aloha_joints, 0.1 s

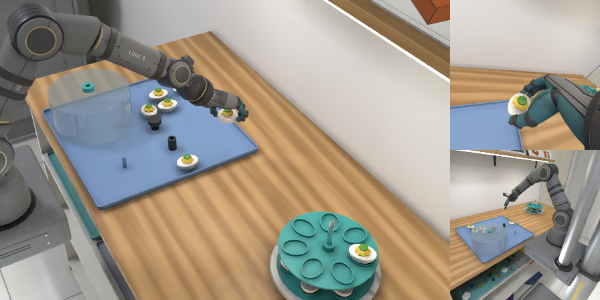R joints -4 28 -7 100 -21 9 67, 617 -7 135, 27 33 -90, 77 -64 0, 44, tips 13 9 105, 20 66 106, 5 66 105. Torso joints 588. Base. Camera 12 -1044 1021, 38 67 -64, 87 -50 0
[-0.075, 0.487, -0.121, 1.751, -0.373, 0.161, 1.175, 0.55, 0.013, 0.009, 0.105, 0.020, 0.066, 0.106, 0.005, 0.066, 0.105, 0.588, 0.000, 0.000, 0.000]

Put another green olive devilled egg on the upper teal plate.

[0.050, 0.482, -0.122, 1.746, -0.340, 0.170, 1.138, 0.52, 0.013, 0.010, 0.105, 0.020, 0.065, 0.105, 0.005, 0.065, 0.105, 0.588, 0.000, 0.000, 0.000]
